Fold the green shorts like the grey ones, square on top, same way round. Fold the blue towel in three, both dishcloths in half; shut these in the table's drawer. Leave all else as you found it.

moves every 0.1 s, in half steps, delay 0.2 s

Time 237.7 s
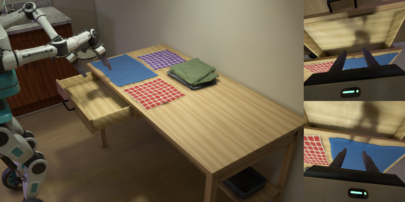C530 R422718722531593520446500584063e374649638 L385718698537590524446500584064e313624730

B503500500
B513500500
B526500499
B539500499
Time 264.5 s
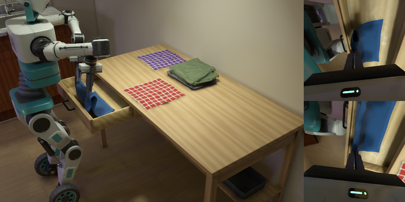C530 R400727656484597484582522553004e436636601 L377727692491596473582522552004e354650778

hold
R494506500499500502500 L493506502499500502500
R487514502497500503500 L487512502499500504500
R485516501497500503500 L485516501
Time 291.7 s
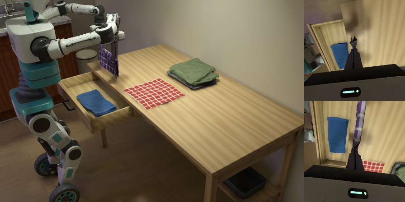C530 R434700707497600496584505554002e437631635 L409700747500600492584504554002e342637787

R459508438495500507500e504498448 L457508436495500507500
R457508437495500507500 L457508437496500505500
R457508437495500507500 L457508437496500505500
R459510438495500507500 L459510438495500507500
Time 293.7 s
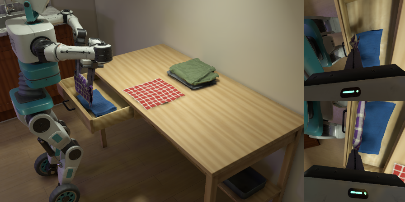C530 R400723663480597485582525552002e437643603 L374723702483597481581525552002e351649781

hold
hold
R500500500
hold
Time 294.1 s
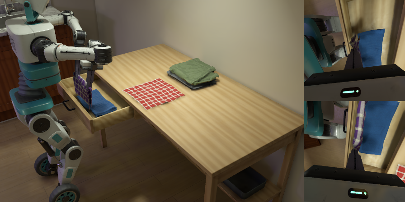C530 R399724662479596484581526552002e437644602 L374724701482596480581526553002e351651780

L501500503
hold
hold
hold
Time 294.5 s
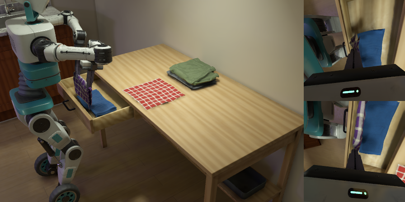C530 R399724662479597485581526552002e437644602 L374724701482596480581526553002e351651781

hold
hold
hold
hold
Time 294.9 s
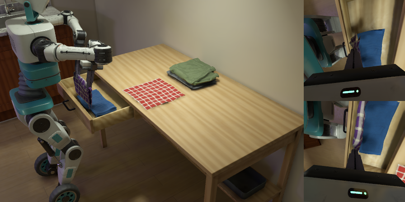C530 R399724662479597485581526552002e437644602 L374724701482596480581526553002e351651781

R493514495 L495512496
R488526491 L488526491501502503500
R486532491 L485532488
R488530491 L488530491
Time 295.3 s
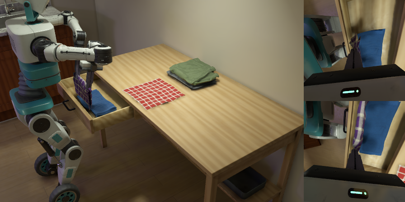C530 R398726661479596484581526552002e437645602 L373726701482596481581526552002e351651781

R493524495 L494524498
R504516501 L502518501499500502500
R507514505499500502500 L509514505
R509514505 L509514505499500502500
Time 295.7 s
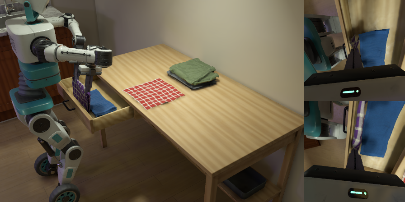C530 R396732660479596484581526552002e437648602 L371732699481596481581526552002e352655779

R511512506499500504500 L509512505499500502500
R511510506 L510510508499500504500
R511510506497500501500 L510510508
R510510508497500501500 L512510509497500501500
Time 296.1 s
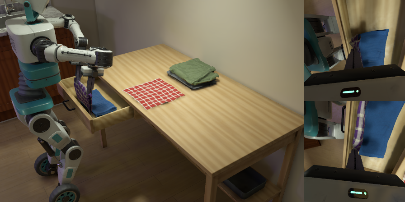C530 R398735661477596484581528552002e437650603 L373735700479596481581528552002e352657779

R512508509499500504500e502498511 L512508507497500501500
R512510507499500504500 L512508507499498504500
R516514508 L514514507
R517520511 L517522511
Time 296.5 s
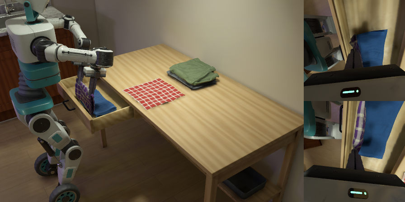C530 R401737663475595482580531551002e438650606 L376737702477595479580531552002e352658779

R519524513 L519524513
R517524511 L519524511
R517524511 L519522511
R519524511 L517522511
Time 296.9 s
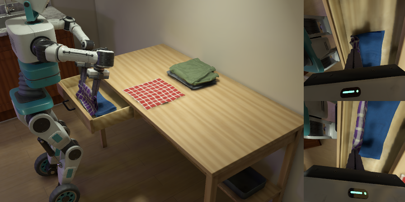C530 R405741665475595482580531551002e438652608 L379741704477595479580531552002e352660778

R519524513501500498500 L519524513501500498500
R519522511501500496500 L519524513503500497500
R521522512504500495500 L519524511504500495500
R521524512504500495500 L521524512504500495500
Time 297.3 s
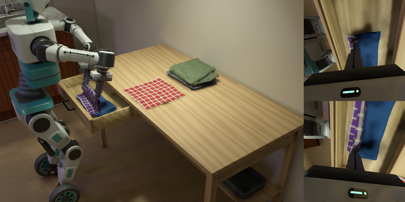C530 R409747667475595482580530551002e439655610 L384746707477595479580530552002e352663777

R519524513 L521522514503502497500
R519522513501500496500 L519522513503502497500
R519522511504500495500 L519524511503500497500
R519524511504500495500 L519524511504500495500
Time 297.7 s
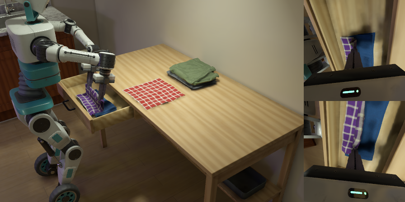C530 R413752670478596484581527552002e439657612 L388752710480596482581527552002e353664776

R519522511504500495500 L519520511504500495500
R516518510504500495500 L516518510504500495500
R516516510504500495500e501500509 L516516510504500495500
R516516510504500495500 L514516509504500495500
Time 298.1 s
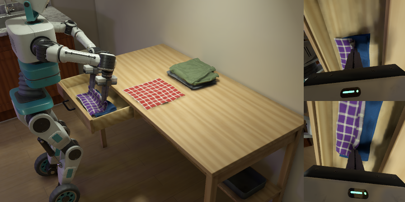C530 R417756673482597487582523553002e438659614 L392756712483597485582523553002e354666774

R516516510504500495500 L514518509503500497500
R514518509503500497500 L516518510503500497500
R514518509503500497500 L516516510504500495500e507498492
R514516509504500495500 L514516509504500495500
